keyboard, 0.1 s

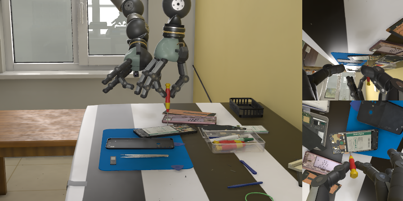R 47 245 1180, -8 100 -5, -93 -10 -37, 6, tips 0 -13 144, 23 78 145, 0 10 146, -23 78 145. L -35 266 1324, 4 70 -71, 100 0 6, 29, tips 0 25 129, 23 -102 129, 0 -22 131, -23 -103 129. Base. Camera 1051, 0 22 97, 100 0 0

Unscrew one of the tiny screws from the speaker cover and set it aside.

R> d1 f1 x6
